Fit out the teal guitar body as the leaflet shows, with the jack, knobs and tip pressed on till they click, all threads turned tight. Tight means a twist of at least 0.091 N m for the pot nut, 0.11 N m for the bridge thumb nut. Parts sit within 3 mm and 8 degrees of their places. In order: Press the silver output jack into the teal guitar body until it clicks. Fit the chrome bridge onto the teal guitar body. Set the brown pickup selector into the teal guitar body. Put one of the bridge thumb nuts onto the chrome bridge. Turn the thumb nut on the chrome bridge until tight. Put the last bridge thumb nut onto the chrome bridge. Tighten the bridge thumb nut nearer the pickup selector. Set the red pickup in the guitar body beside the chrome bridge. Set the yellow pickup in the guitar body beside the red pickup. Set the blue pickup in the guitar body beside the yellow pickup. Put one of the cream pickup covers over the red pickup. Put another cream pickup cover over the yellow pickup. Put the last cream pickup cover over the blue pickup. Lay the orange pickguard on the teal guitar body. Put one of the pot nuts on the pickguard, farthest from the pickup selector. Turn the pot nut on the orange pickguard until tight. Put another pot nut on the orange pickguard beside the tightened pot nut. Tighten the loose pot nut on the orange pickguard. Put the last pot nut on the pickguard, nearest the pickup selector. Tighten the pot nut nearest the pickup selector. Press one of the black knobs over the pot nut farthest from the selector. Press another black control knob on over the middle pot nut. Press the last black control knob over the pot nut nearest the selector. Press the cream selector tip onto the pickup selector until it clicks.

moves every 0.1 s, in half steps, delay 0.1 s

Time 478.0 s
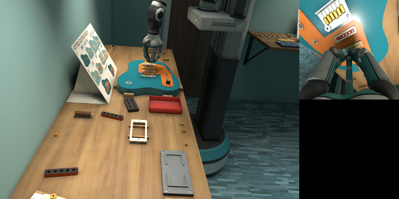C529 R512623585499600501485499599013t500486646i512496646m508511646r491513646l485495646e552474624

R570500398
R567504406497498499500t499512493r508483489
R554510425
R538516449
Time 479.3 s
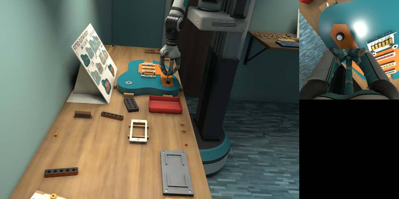C529 R533627555500600500482500598013t500486646i512496646m507511646r491512646l485495646e562481608

R499512503t499512493i486507491m491484490
R499510503
R502508504
R502506504
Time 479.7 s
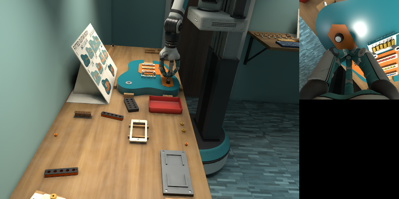C529 R533629555500600500482500598013t500486646i512496646m508511647r491512646l485495646e562483607

R501504502
R501506502
hold
hold
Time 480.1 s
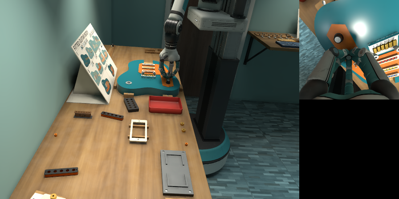C529 R533631555500600500482500598013t500486646i512496646m508511647r491512646l485495646e561484607

hold
R501504502
R501510502
R501512502
R501512502t499512493i486506491r508483489
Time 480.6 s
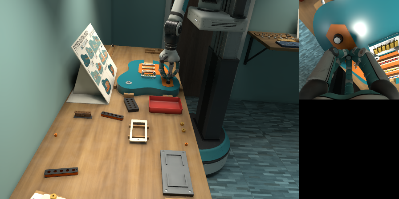C529 R533632555500600500482500598013t500486646i512496646m507511647r491512646l485495646e561485606

R501516502t499512493
R501518502t499512493m492484489l519507489
Ri483505489m490484488r510486490l518506489
R500514500
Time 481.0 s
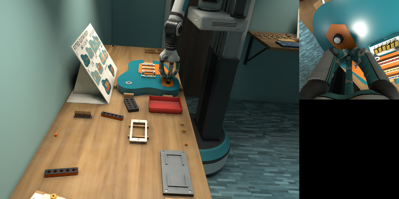C529 R533632555500600500482500598012t500486646i512496646m507511646r491513646l485496646e561485606

R501508502
R501500502
R501498502
hold
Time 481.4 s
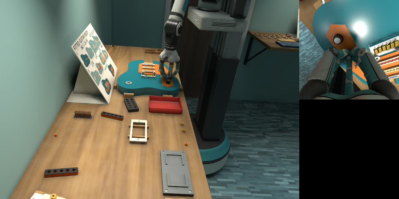C529 R533632555500600500483500598013t500486646i512496646m507511646r491513646l485496646e561485606

hold
Rt500506497i492503495m495492495r505492495l510503495
Rt500501500i500501500m500499500r501500500l501500500
Rt500499500i501500500m500499500r500501500l499500500
Rm500500499
Rt500499499i500499499m500500499r500500499l500500499
Rt500499499i501499499m501500499r499500499l499500499
Rt500495500i505498500m503503500r497503500l496498500
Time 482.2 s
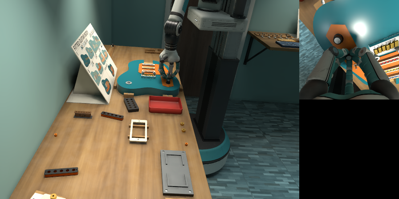C529 R533632555500600500483500598017t500485646i513496646m508514647r490515646l483495647e561485606

Rt500491501i510497501m507508500r494507500l491496500
Rl493497500
Rm504504500r497503500l496499500
hold
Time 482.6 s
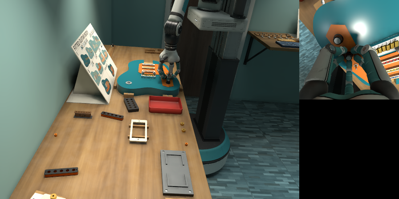C529 R533632555500600500482500598032t500477646i521493646m513519646r486520646l477492646e561485606

hold
R501488502l501500500
R501468502r501499501
R491454521498498501500
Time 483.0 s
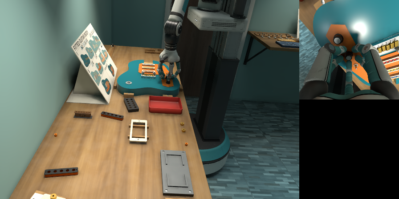C529 R533632555500600500482500598035t500475647i523492647m515520646r485521646l476493646e561485606

R473452551
R456462581500496500500
R443476600502494499500
R438490607503492501500
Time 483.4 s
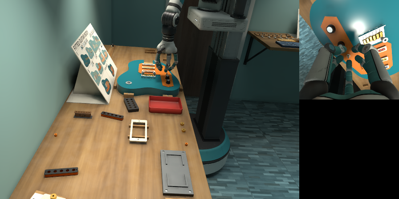C529 R527623565500600499481501598034t500475647i523492647m515520646r485520647l477492646e560476615

R437498610501492502500
R437498610500492500500
R438498611500490500500
R438498611501490502500
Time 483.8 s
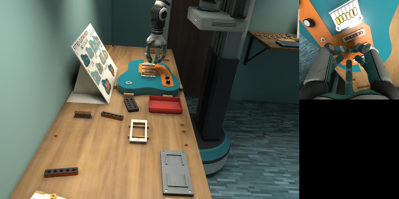C529 R513622587500600499475501597034t500475647i523492647m515520646r485520647l477492646e552472626

R439498609501490502500
R439498609503490501500
R437498610503488501500
R438498611503488501500
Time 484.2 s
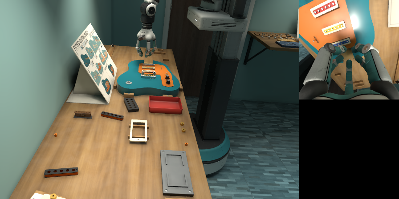C529 R498621613500600499467501594034t500475647i523492647m515520646r486520647l477492646e543471641

R438498611501488502500
R439500609501488502500
R439500609500488500500
R437498610502488499500
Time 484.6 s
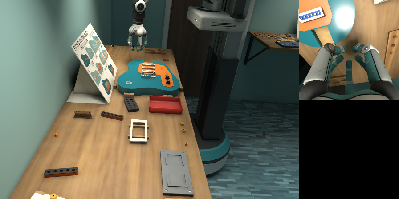C529 R484622636500600499458501591034t500475647i523492647m515520646r486520647l477492646e536473654

R437498610503490501500
R437498610501490502500
R437498610501488502500
R440498611501488502500
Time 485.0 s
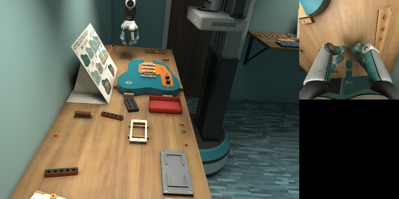C529 R472622656500600499452501588034t500475647i523492647m515520646r486520647l477492646e532476663

R439498609503490501500
R437498610502490499500
R437498610500490500500
R439500609501492502500
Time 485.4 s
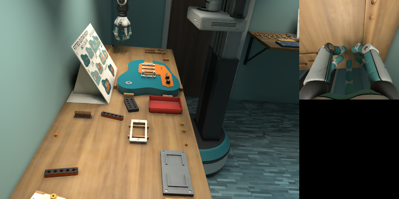C529 R458622680501600500445501583034t500475647i523492647m515520646r486520647l477492646e526483675

R439504609501492502500
R442514602501494502500
R450528591501494502500
R463538566
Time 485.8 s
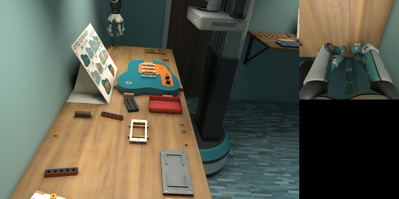C529 R445623702500600499440501580034t500475647i523492647m515520646r486520647l477492646e520494686

R481542536503498501500
R495530512503498501500
R501514502
hold
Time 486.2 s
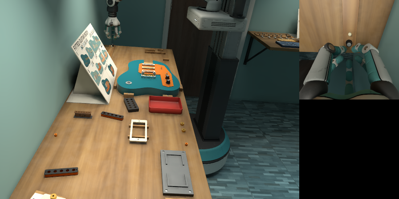C529 R439631712501600500438500579034t500475647i523492647m515520646r486520647l477492646e516505691

hold
hold
R501508490
R501522481
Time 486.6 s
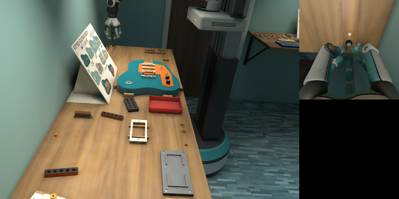C529 R439632711500600500438500578034t500475647i523492647m515520646r486520647l477492646e516505690

R502536478498500501500
R504540482
R504534491
R503524496
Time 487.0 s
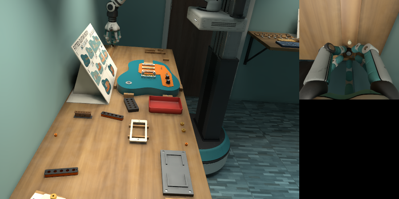C529 R439640708500600500438500578034t500475647i523492647m515520646r486520647l477492646e514510689

hold
R502502499
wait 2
Rt500502500i498501500m499499500r502498500l501500500
Rt500505500i495502500m498497500r503495500l504501500
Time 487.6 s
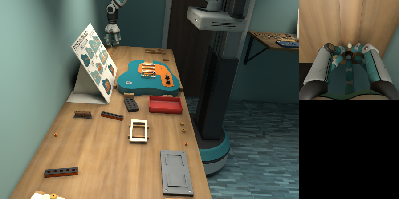C529 R439642708500600500438500578033t500476647i523492647m515520646r486520647l477493646e514511689

Rt500505500r503495500
Rt500505500i495502500m497496500r504495499l504501500
Rt500505500i495502500m497496500r504495499l504501500
Rt500505500i495502500m497496500r504496500l504501500
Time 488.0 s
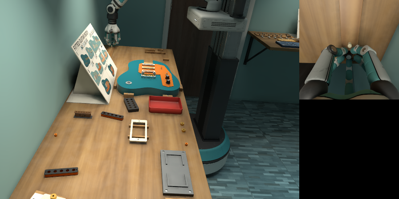C529 R439642708500600500438500578021t500482647i518495647m512516647r490514647l481494646e514511689

Rt500505500i494502500m497496500r503496500l504502500
R503498501t500500499i494502499m497496500r500500499l504502500
Rt500499499i499500499m497496500r499500499l505502500
Rt500501499i497500499m499499500r501498499l501500500
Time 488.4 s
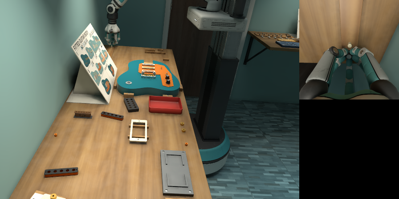C529 R439642708500600500438500578017t500483647i514496648m509513647r491514647l484495647e514511689

Rt500508498i490503495m496494496r506491496l507502496
Rt500512495i483505491m492489491r510486491l514504491
R502496499t500515492i479507487m489485488r512483488l519506488
R502490499i481506487m490486489
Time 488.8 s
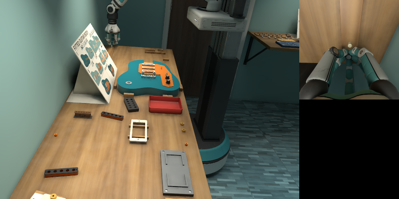C529 R439642708500600500438500578013t500486647i512496647m507511646r491512647l485495647e514511690

R502478499i482506488m491487490r512483488
R504456498l517507489
R509436491
R525426463500498500500
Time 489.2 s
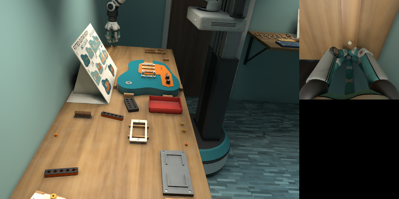C529 R440634707500600500438500578013t500486646i512496647m507511646r492513647l485495647e516505689

R546428434
R562448409500496500500
R571474397
R575492391499496498500m492487491r511482488
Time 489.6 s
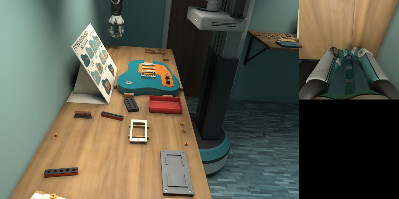C529 R450623692499600500436499577013t500486646i512496647m507511646r492513647l485495647e521491682

R575496391499496498500
R575498391499494498500
R576498392500494500500
R576498392500494500500
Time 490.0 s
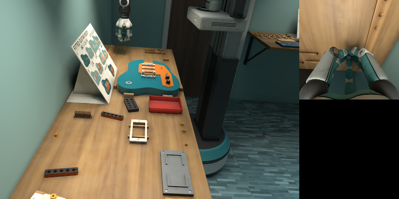C529 R467623666499600500433499575013t500486646i512496647m507511646r491513647l485495647e529478667

R576498392499494498500
R573500392
R573500392497496499500i483507489m493487492r511481487l517507489
R574498393498494501500
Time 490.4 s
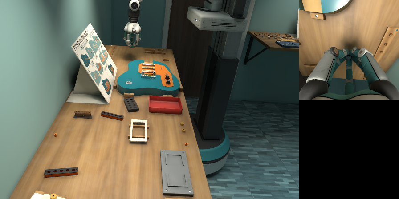C529 R481623645500600501431499573013t500486646i512496647m507511646r491513647l485495647e534474658

R574498393500494500500
R574498393499494498500
R574498393497494499500
R574498393497494499500
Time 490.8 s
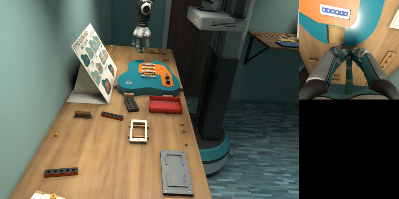C529 R497623622500600501428499569013t500486646i512497647m508512646r491513647l485495646e541471645

R574498393497494499500
R574498393
R574498393499496498500
R573498392499496498500
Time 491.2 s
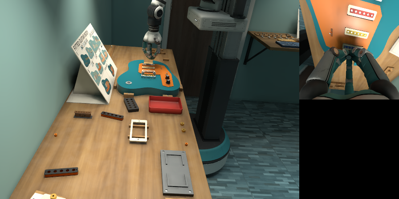C529 R515623596500600501425499566013t500486646i512497647m508512646r491513647l485495646e552471629

R574500393499496498500t499514492m493488492r511480486l516507490
R570504398497496499500
R563508411497496499500
R546512434
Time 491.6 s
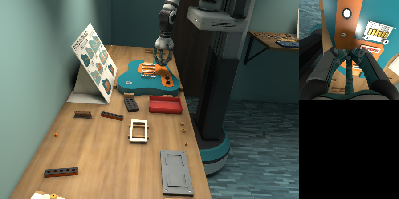C529 R529624575500600501423499564013t500486646i512497647m508512646r491513647l485496646e560474618

R528516460
R513510482
hold
hold
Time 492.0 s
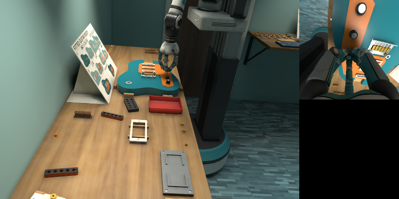C529 R533627569500600500423500564013t500486646i512497647m508512646r491513647l485496646e561476614

hold
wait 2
R500498504
hold
Rt499514491m493489493r511479485l515507490
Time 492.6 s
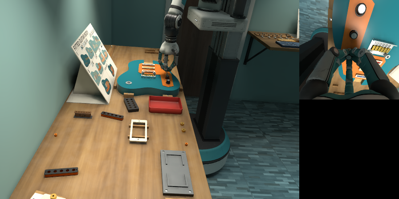C529 R533627569500600500423500564013t500486646i512497647m508512646r491513647l485496646e561476614

hold
hold
R501508502
R501518502
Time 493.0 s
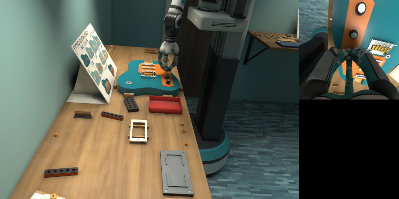C529 R533626569500600500423500564013t500487646i512497647m507512646r491513647l485496646e561476614

R503518501499500503500
R503510501
R501504502
R501502502
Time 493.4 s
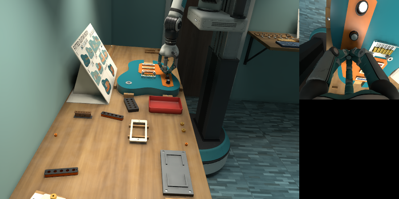C529 R533630569499600500423500564013t500487646i512497647m507512646r491513647l485496646e560478612

R501502502
hold
hold
hold
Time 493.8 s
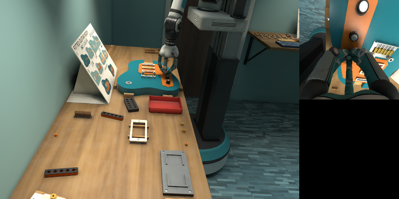C529 R533631569499600500423500564013t500487646i512497647m507512646r491513647l485496646e560479612

R501502502t499514492r512479484l515507491
R501508502
R501512502t499514492m494488493
R502512504t499514491
R502516504t499514491
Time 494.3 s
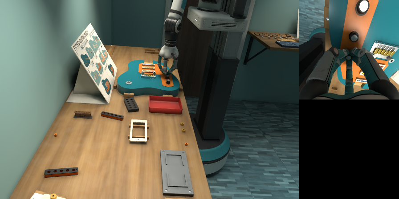C529 R533632569499600499423500564013t500487646i512497646m507512646r491513646l485496646e560480611

R501518502t499514491l513507492
R501516502t500512493i482505488m491486489r512483488l517505489
R501514502
R501506502
